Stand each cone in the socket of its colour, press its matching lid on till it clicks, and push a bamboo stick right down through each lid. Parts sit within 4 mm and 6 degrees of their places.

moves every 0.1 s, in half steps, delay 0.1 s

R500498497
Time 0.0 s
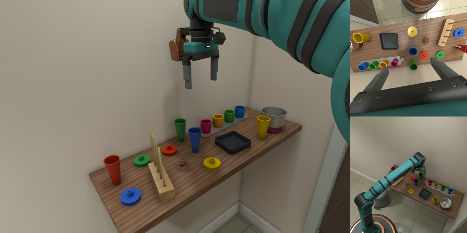C525 R515547420500600500425500434110

E497508
E491524
E486539
E486538
hold
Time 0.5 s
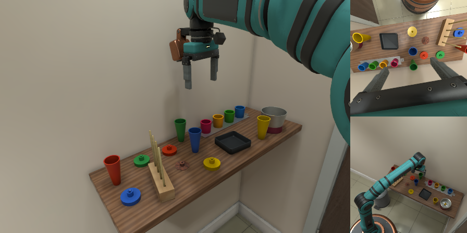C525 R515547420500600500425500434110

hold
hold
hold
hold
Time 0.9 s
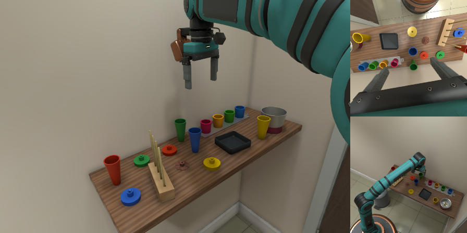C525 R515547420500600500425500434110

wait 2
R500496494
R501496493 B502499500
R503496487 B504498500
R503498484 B506497500
R506498478 B508497500
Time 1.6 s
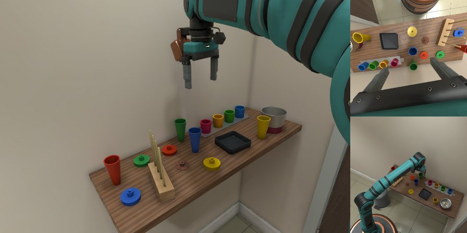C525 R515547420500600500425500434110

R508496473 B510496500
R508496470 B511495500
R511498467 B512494500
R512498462 B514494500
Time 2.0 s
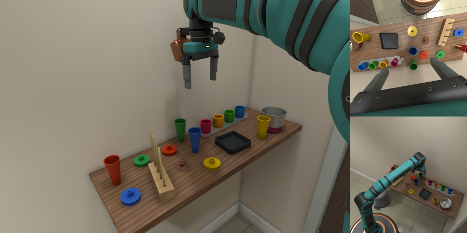C525 R515547420500600500425500434110

R512496460 B515493500
R510496458 B515493500
R513496458 B515493500
R512496457 B515493500
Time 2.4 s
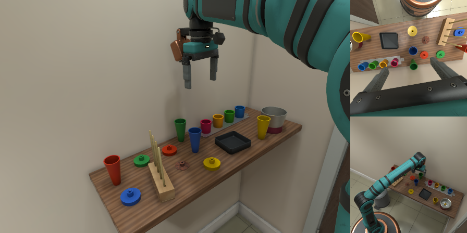C525 R515547420500600500425500434110

R513498458 B515493500
R512498460 B515494500
R512496462 B514494500
R509498465 B512495500
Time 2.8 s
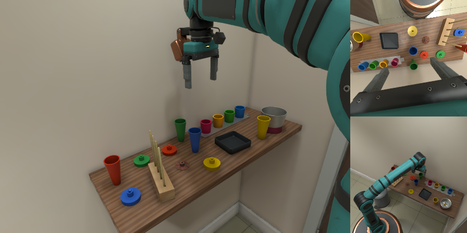C525 R515547420500600500425500434110

R509496468 B510495500
R507496471 B509496500
R507498477 B507497500
R505498483 B505498500
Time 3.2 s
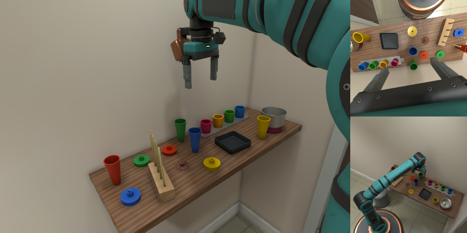C525 R515547420500600500425500434110

B503499500
hold
hold
R491486492500498500500
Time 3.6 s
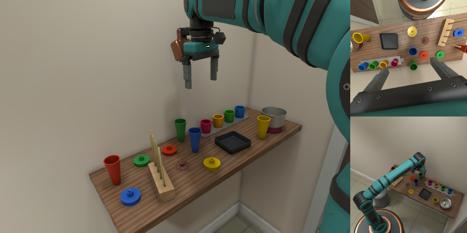C525 R515547420500600500425500434110

R476478484500492500500
R447484469500484500500
R418502453500474500460
R397524440500468500460
